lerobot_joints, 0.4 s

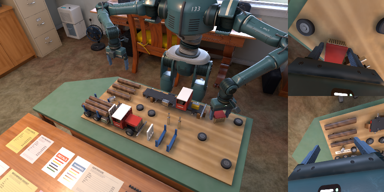R joints 83 71 -88 121 -94 87 -130, 375 -298 188, 0 0 -100, 0 100 0, 110. L joints 80 67 -111 110 -106 63 84, 380 328 45, 1 0 -100, 60 -80 0, 75. Torso joints 502. Base. Camera 1116 342 845, -61 -39 -69, -49 87 -6
{"right_j1.pos": 83.2, "right_j2.pos": 71.1, "right_j3.pos": -88.5, "right_j4.pos": 121.4, "right_j5.pos": -94.5, "right_j6.pos": 87.0, "right_j7.pos": -129.7, "right_grip.pos": 100, "left_j1.pos": 79.6, "left_j2.pos": 67.1, "left_j3.pos": -111.1, "left_j4.pos": 109.5, "left_j5.pos": -105.8, "left_j6.pos": 62.6, "left_j7.pos": 83.8, "left_grip.pos": 69, "t1.pos": 502.2, "forward.pos": 0.0, "left.pos": 0.0, "turn_left.pos": 0.0}

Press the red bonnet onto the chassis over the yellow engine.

{"right_j1.pos": 83.2, "right_j2.pos": 71.1, "right_j3.pos": -88.5, "right_j4.pos": 121.4, "right_j5.pos": -94.5, "right_j6.pos": 87.0, "right_j7.pos": -129.7, "right_grip.pos": 100, "left_j1.pos": 79.6, "left_j2.pos": 67.2, "left_j3.pos": -111.1, "left_j4.pos": 109.6, "left_j5.pos": -105.7, "left_j6.pos": 62.7, "left_j7.pos": 83.8, "left_grip.pos": 40, "t1.pos": 502.1, "forward.pos": 0.0, "left.pos": 0.0, "turn_left.pos": 0.0}
